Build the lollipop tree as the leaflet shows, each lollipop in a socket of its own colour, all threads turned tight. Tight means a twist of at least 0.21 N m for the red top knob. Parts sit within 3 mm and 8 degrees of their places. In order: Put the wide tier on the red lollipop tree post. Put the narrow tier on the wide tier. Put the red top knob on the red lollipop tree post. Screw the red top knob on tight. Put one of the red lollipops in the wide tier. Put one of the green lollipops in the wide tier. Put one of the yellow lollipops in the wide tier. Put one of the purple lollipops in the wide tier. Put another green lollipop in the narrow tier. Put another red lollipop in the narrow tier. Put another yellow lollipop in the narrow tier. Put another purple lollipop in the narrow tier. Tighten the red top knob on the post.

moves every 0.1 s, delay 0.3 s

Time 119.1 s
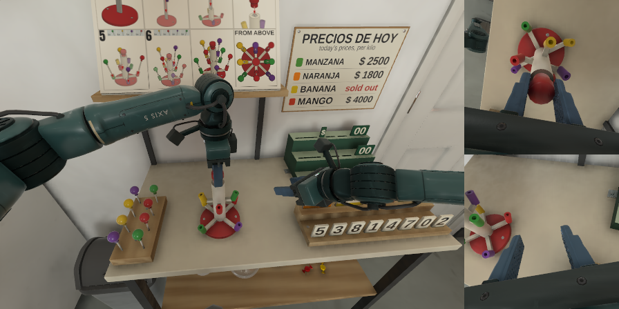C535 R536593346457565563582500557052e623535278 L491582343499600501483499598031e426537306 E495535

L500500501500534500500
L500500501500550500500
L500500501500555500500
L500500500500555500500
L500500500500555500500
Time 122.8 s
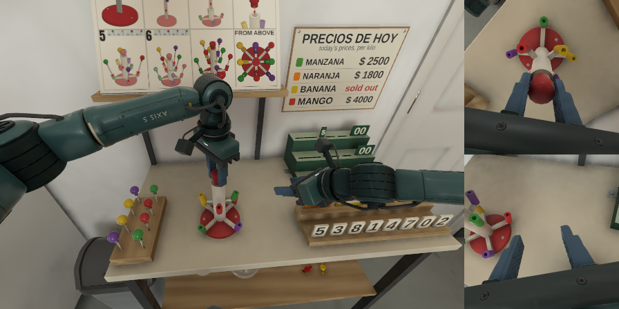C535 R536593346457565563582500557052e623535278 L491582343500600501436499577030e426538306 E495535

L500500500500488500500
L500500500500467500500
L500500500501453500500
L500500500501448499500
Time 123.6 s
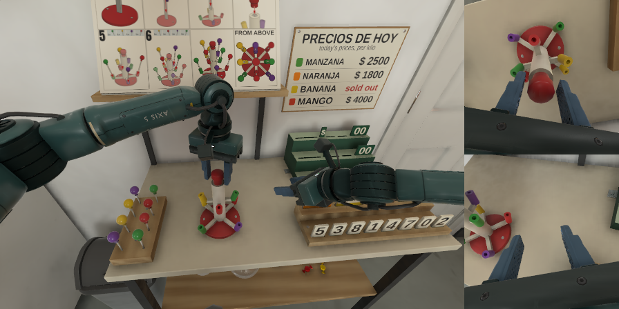C535 R536593346457565563582500557052e623535278 L491582343499600502404498526043e426538306 E495535

L500500500500447500500
L500500500501447500500
L500500500501448500500
L500500500501448499500
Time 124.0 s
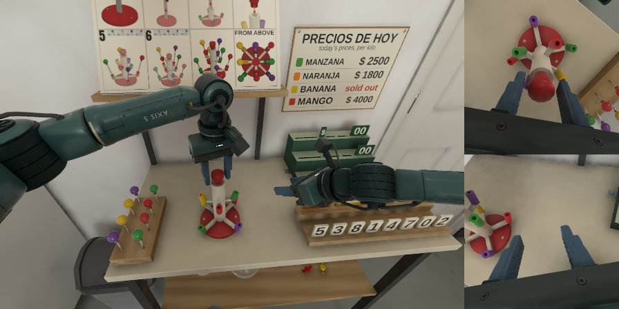C535 R536593346457565563582500557052e623535278 L491582343499600501413500450043e426538306 E495535

L500500500500447499500
L500500500500447499500
L500500500500447500500
L500500500501447500500
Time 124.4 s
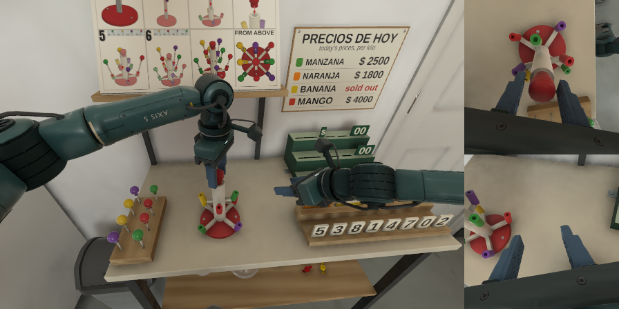C535 R536593346457565563582500557052e623535278 L491582343499600502474501404043e426538306 E495535

L500500500501447500500
L500500500500447500500
L500500500500447500500
L500500500501448500500
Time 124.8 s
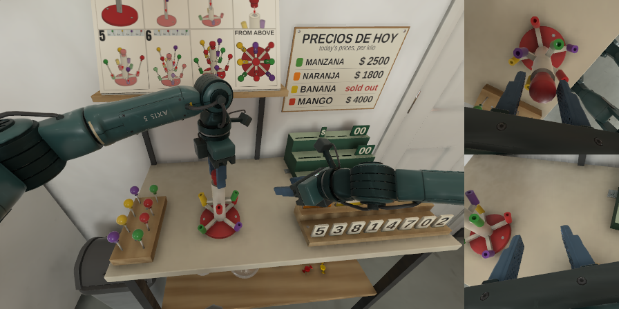C535 R536593346457565563582500557052e623535278 L491582343499600502558502419043e426538306 E495535

L500500500501448499500
L500500500500447499500
L500500500500447500500
L500500500500447500500e500505500
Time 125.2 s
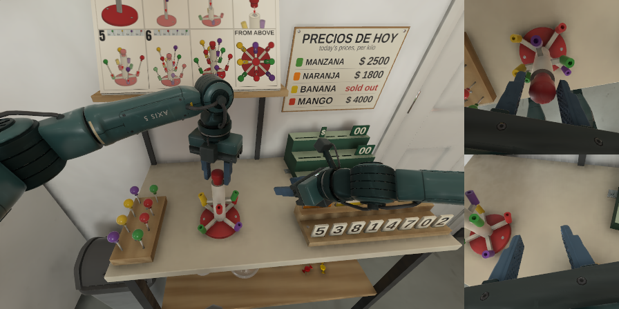C535 R536593346457565563582500557052e623535278 L491582343499600502599501483043e426537306 E495535

L500500500501459500500
L500501500500480500500
hold
hold
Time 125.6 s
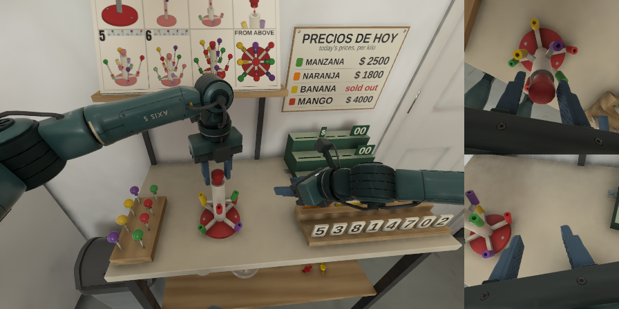C535 R536593346457565563582500557052e623535278 L491582343499600502587500550043e426538306 E495535

L500499500500500500500
hold
L500500500
L500500500500500500482
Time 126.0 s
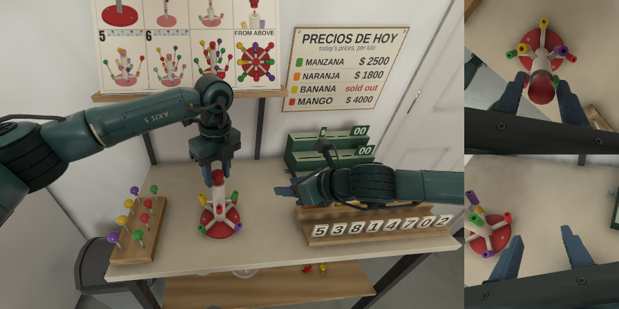C535 R536593346457565563582500557052e623535278 L491582343499600501577500564043e426539306 E495535

hold
hold
hold
hold
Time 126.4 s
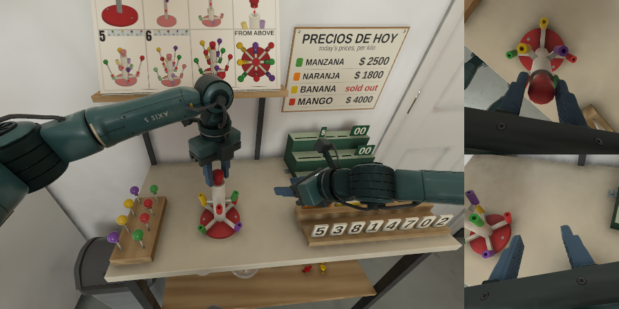C535 R536593346457565563582500557052e623535278 L491582343499600502576500565031e426539306 E495535

hold
L500500500500512500500
L500500500500533500500
L500500500500548500500
L500500500500552500500
L499500499499553501500
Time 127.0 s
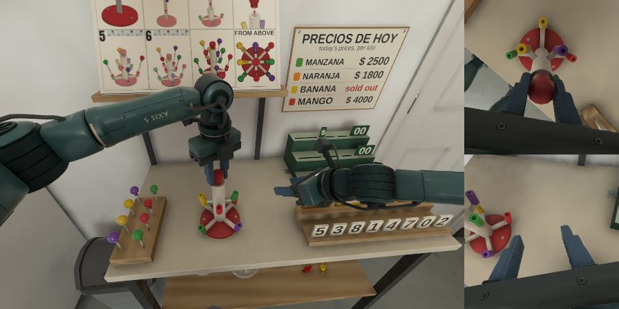C535 R536593346457565563582500557052e623535278 L491582343499600502580500559030e426539306 E495535

L499500499499553501500
L499500499500553501500
L499500499500553501500
L498500500500553501500
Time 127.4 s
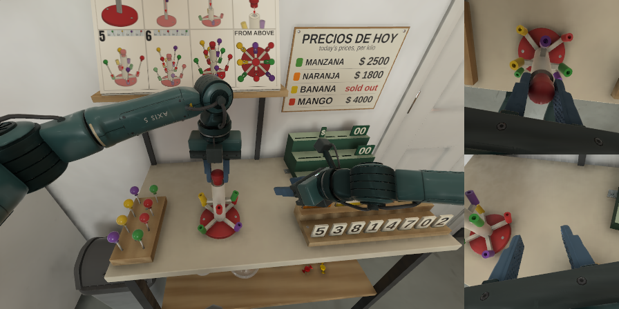C535 R536593346457565563582500557052e623535278 L491582343500600502599501490030e426539306 E495535

L498500500500553501500
L498500500500546501500
L500500500500481500500
hold
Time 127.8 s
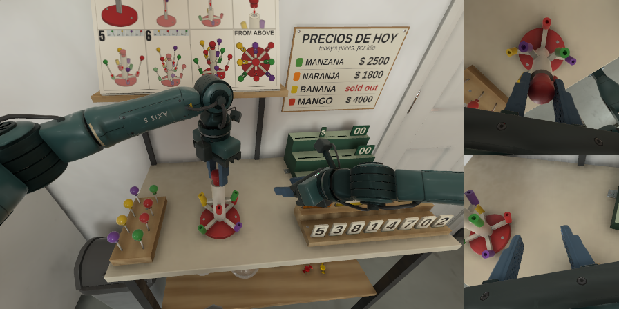C535 R536593346457565563582500557052e623535278 L491582343500600502563502422031e426539306 E495535

hold
hold
hold
L501500501501505500500
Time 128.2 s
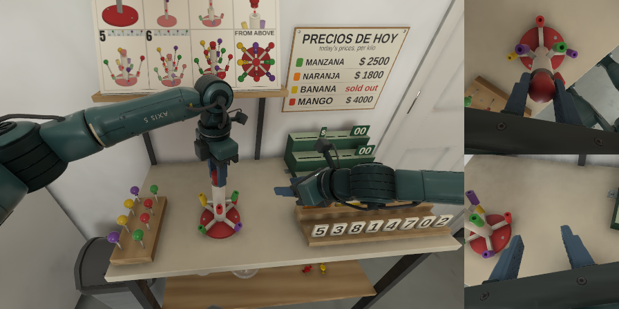C535 R536593346457565563582500557052e623535278 L491582343499600501558501419031e426539306 E495535

L501500501501513500500
L501500501500518500500
L500500500500518500500
L500500500500512500500
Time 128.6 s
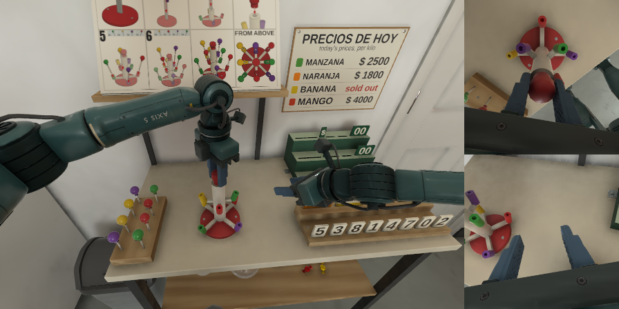C535 R536593346457565563582500557052e623535278 L491582343500600502557502418031e426539306 E495535

L500500500500506500500
hold
hold
L500500500500502500516
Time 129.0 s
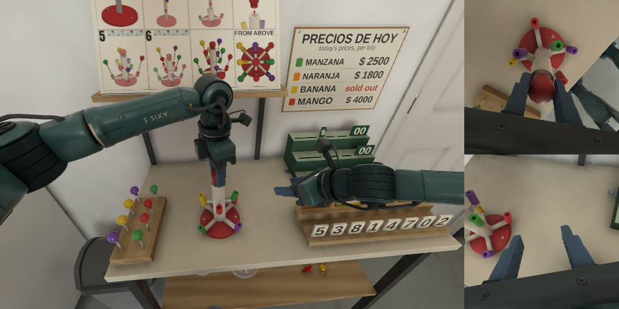C535 R536593346457565563582500557052e623535278 L491582343500600502541502409031e426539306 E495535

hold
hold
hold
hold
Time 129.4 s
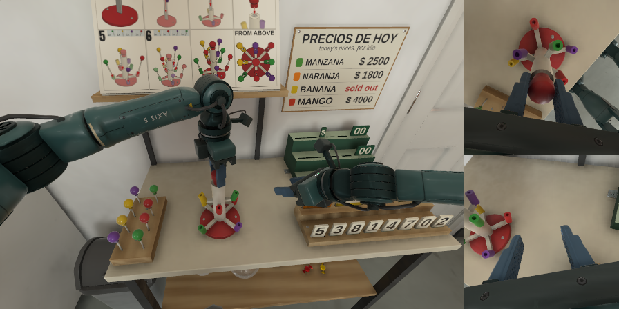C535 R536593346457565563582500557052e623535278 L491582343500600502540502408040e426539306 E495535

hold
R494499498500500500491
R482496495
R469494491500501500500 L500493500501499499500
R459494488500503500500e474497535 L499481500502496497500
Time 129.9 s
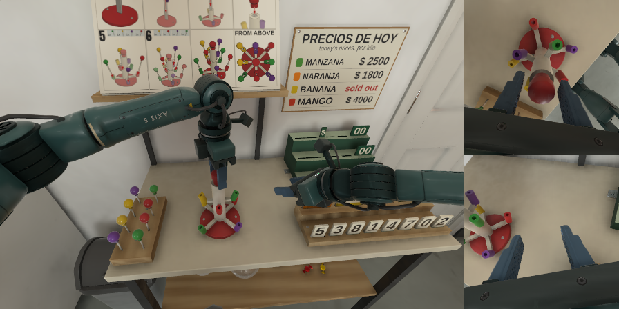C535 R536593346457565563582500557052e623535278 L491582343500600502539502408047e426539306 E495535

R454494485500505500500e463498542 L499467499503492494500
R452495483500506500500e456498544 L497456498503489492500
R452497482500506500500e451501542 L495450497504488491500
R452497483500506500500e445502539 L492448496505487491500
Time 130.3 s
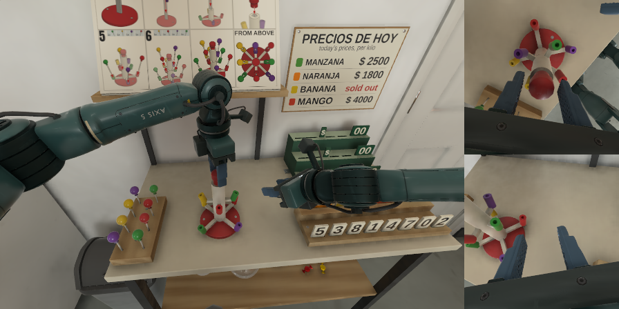C535 R524591343458565564583500555043e616535287 L491579343502600503541502409047e425537306 E495535

R452499483500506500500e440501535 L488450496506487491500
R451499483500506500500e434503529 L483452496507486491500
R451501484500506500500e433506522 L477460496507486491500
R451502485500506500500e433505515 L470470497508486492500
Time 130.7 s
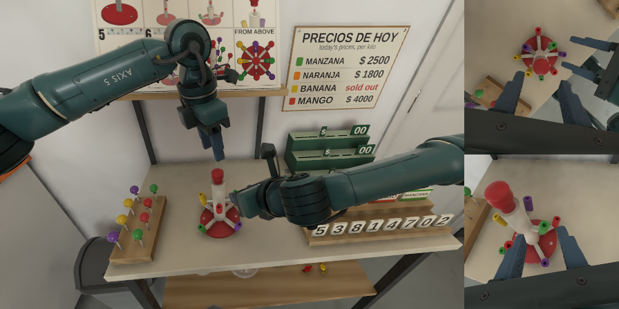C535 R503589336464565567588500547043e595534306 L489557341514598511557501418047e418529303 E495535

R451502486500506500500 L464485500509486492500
R450503488500506500500 L459502502509486492500
R450504490500506500500 L457516503509486493500
R450505493500506500500 L457524502509486494500
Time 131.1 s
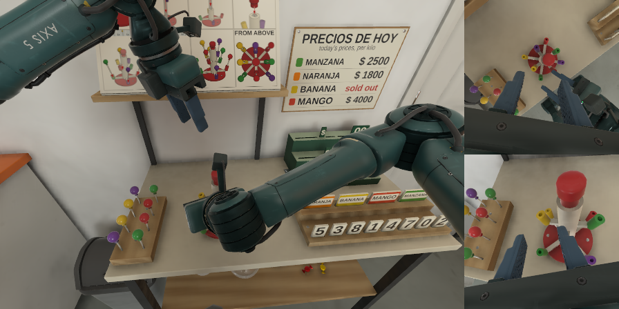C535 R479590328471564571593500538043e560537317 L477540340523593528575501434047e402525295 E495535

R452508497500505500500e448508489 L458528501509487494500
R455510503500503501500 L457529500509487494500
R464512508500502501500 L456528498510487495500
R477513511 L456526496510487496500
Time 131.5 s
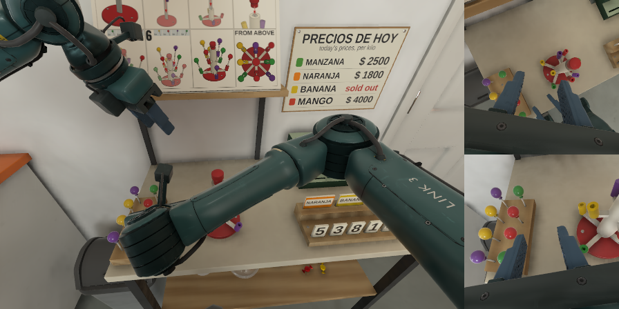C535 R461591325478564573595499530043e540541315 L461545341525586544586501449047e388532285 E495535

R490510510 L454525495510487497500
R497505505500499500500 L452522494510487497500
L452517493510487498500
L453512493509488498500
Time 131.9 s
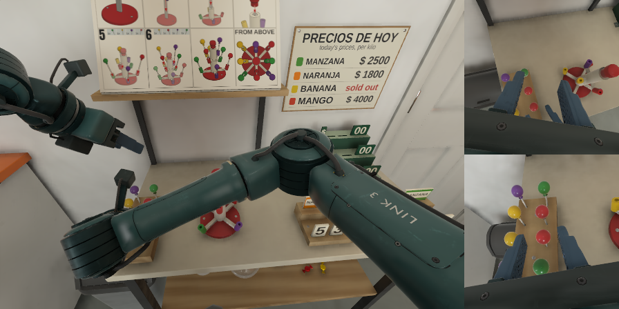C535 R445596328480564574597500526043e526544310 L442557340522577561594500466047e373541266 E495535

L459508494506492499500
L469505495
L481502497501499500500
L492500499
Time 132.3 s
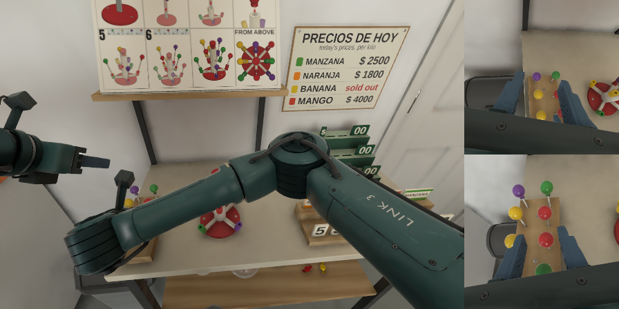C535 R444597329480564574596500527043e525545310 L421564338512566574599500485047e365543242 E495535

hold
L500500500
hold
R499507503500500500497
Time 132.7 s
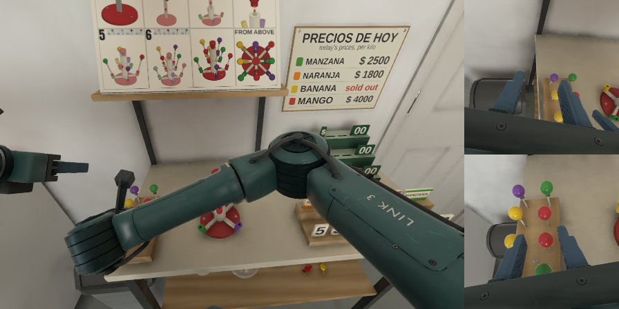C535 R444597329480564574596500527043e525545310 L412566336510564577599500488047e364542233 E495535

R499518508
R498524510
R498523509
R498516506
hold
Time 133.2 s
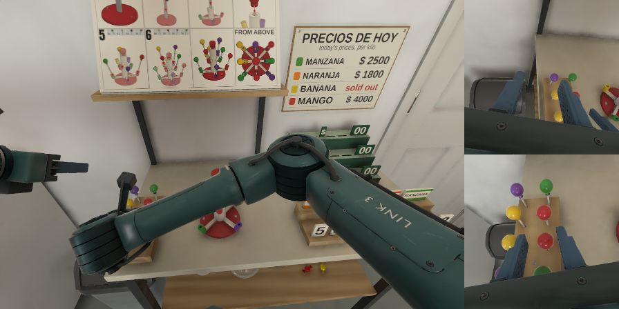C535 R444600331480564574596500527040e525547310 L412566336510564577599500488047e364542233 E495535

hold
R500500500
R500500500500500501480
hold
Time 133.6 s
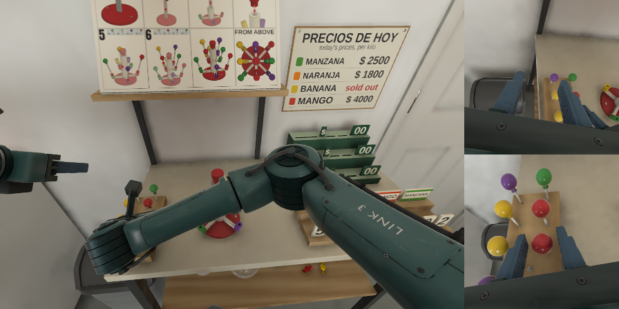C535 R443607333480564574596500527040e525551309 L412566336510564577599500488047e364542233 E495535

hold
hold
hold
hold
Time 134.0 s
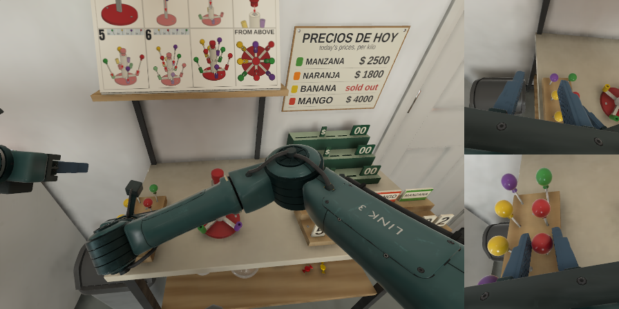C535 R443607333479564574596500527024e525551310 L412566336510564577599500488047e364542233 E495535

R500494500
R500482500
R505471504499500500500
R514465511498499501500
R524465518498498502500e533476513
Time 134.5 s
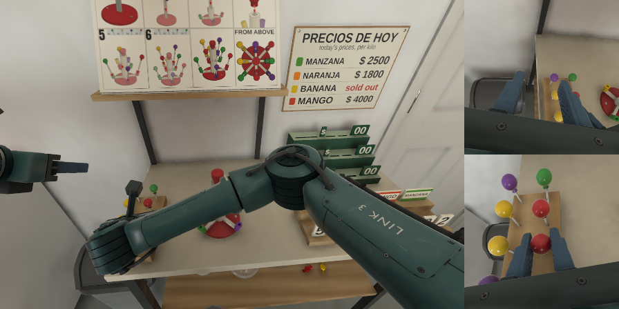C535 R443606333479564574596501527024e525550310 L412566336510564577599500488047e364542233 E495535

R532468521497498503500
R537472522497498504500
R540475522497498504500
R541478522497498504500
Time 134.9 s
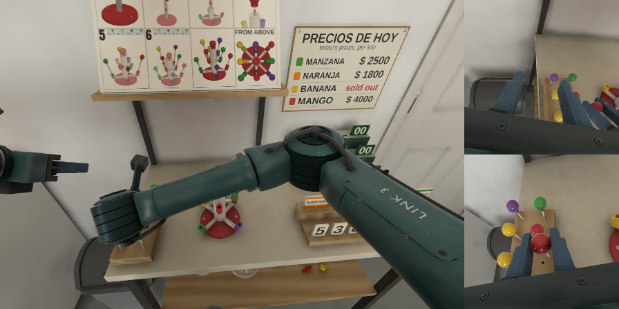C535 R449593338477565572596503528024e534542313 L412566336510564577599500488047e364542233 E495535

R543481522496498503500
R544485522496498503500e553491495
R545488522497498504500
R547493521497498504500
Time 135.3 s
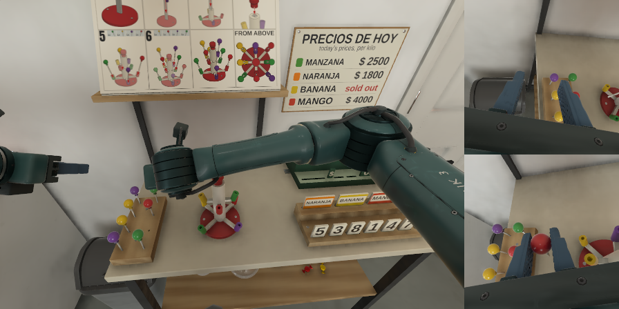C535 R466582347471567568595510531024e556537317 L412566336510564577599500488047e364542233 E495535

R547498521496498503500
R546506521496498503500e544506483
R544516520496498503500e539508482
R536527516496498504500
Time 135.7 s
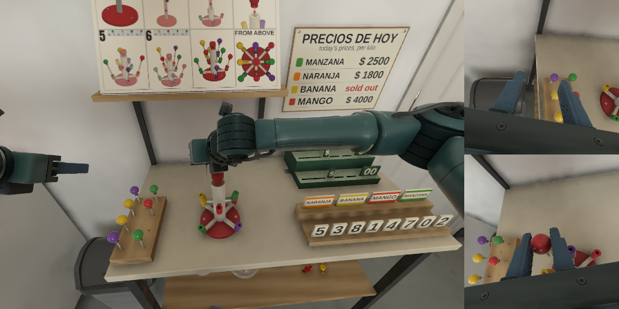C535 R488577357465569563593517533024e585536311 L412566336510564577599500488047e364542233 E495535

R523537509497498504500
R511538503497498503500
R502531498
R498519497499499501500
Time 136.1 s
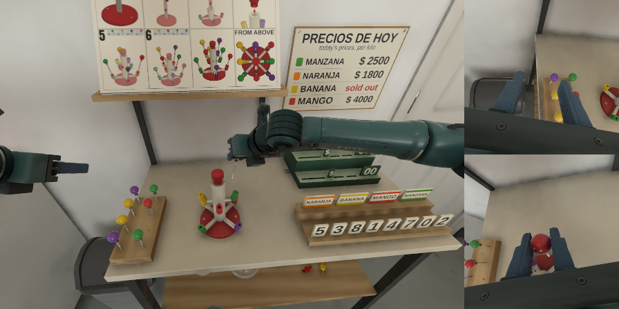C535 R504583364460571558591524535024e596539306 L412566336510564577599500488047e364542233 E495535

hold
R500501500
hold
hold
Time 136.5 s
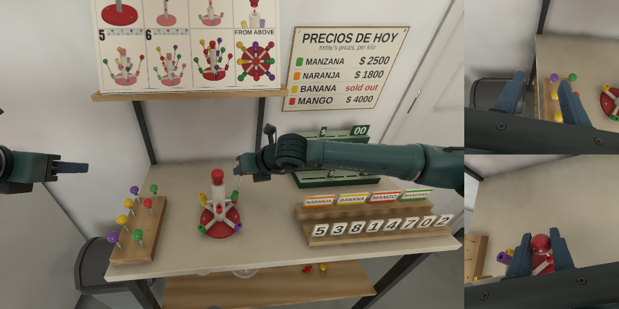C535 R507597363456571554589528536024e599547304 L412566336510564577599500488047e364542233 E495535

R499501500
R498503499
R497505499499500499500
R498505498
R499505498
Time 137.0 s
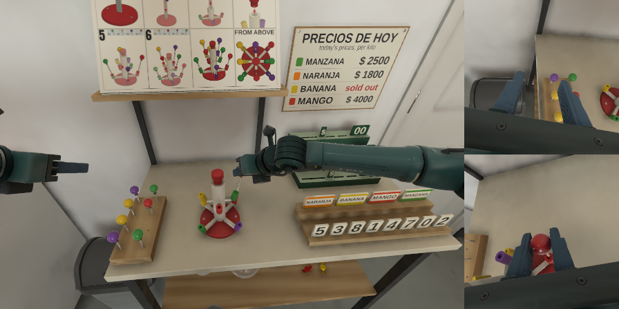C535 R506597364456571554589528536024e599547304 L412566336510564577599500488047e364542233 E495535

R499506498e500500500
R499506499
R499505500499500501500
R499506499
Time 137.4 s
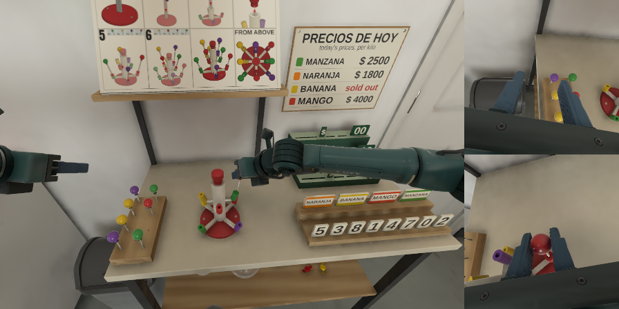C535 R506600363456572554589527536024e598548304 L412566336510564577599500488047e364542233 E495535

R499506499499500501500
R499506499
R500506499499500501500
R500506499
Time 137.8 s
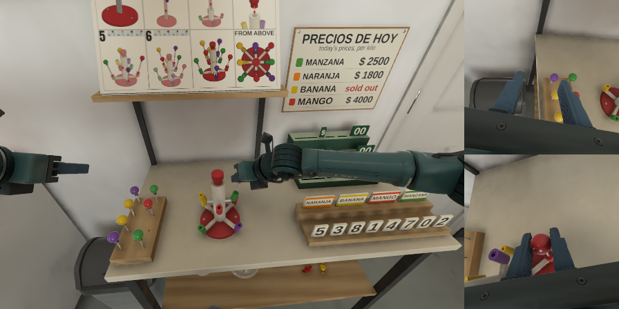C535 R505602362456572553589528536024e598549304 L412566336510564577599500488047e364542233 E495535

R500505499499500501500
R499503499
R500501500
hold
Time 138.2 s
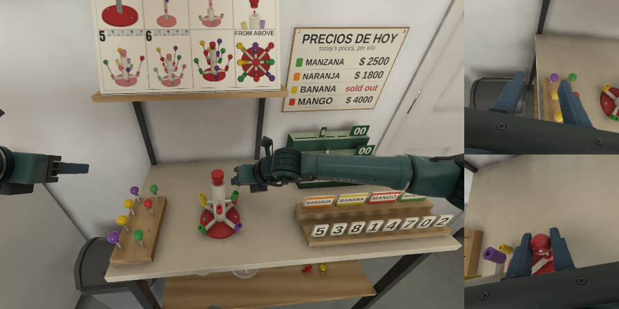C535 R505605362455572552589530535024e598551304 L412566336510564577599500488047e364542233 E495535

hold
R500500500500500500513
hold
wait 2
R501495498
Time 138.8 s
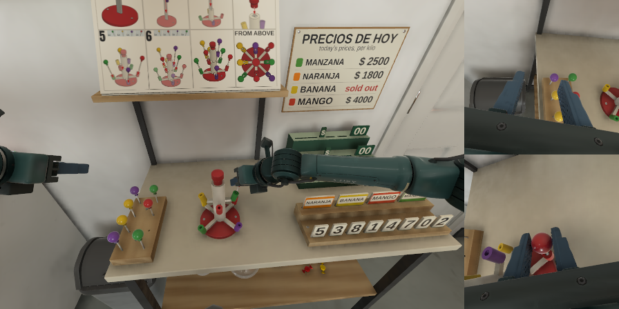C535 R505605362454572552588531535036e598551304 L412566336510564577599500488047e364542233 E495535

R505485493
R507475483500500500507
R505469471500498499500e514481492
R500468462502495498500
